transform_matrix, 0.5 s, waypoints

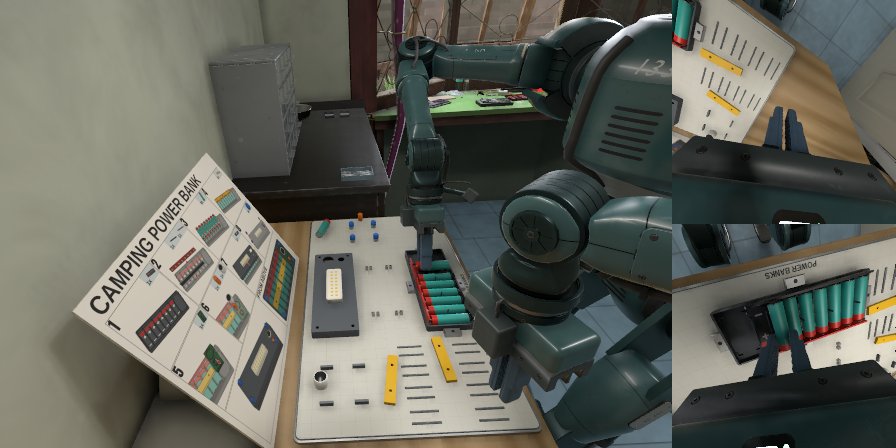R 360 -47 45, 0 27 -96, 1 96 27, 17. L 361 296 138, -1 0 -100, -31 95 0, 6. Base. Camera 530 539 499, 0 -86 -52, -100 3 -5
right matrix: -1.000 0.012 0.003 0.360 0.012 0.961 0.275 -0.047 0.000 0.275 -0.962 0.045; gripper: 0.017
left matrix: -0.952 -0.307 -0.006 0.361 -0.307 0.952 0.001 0.296 0.005 0.003 -1.000 0.138; gripper: 0.006
base: 0.000 0.000 0.000

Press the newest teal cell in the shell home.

right matrix: -1.000 0.015 0.007 0.360 0.016 0.962 0.271 -0.047 -0.002 0.271 -0.963 0.035; gripper: 0.032
left gripper: 0.008
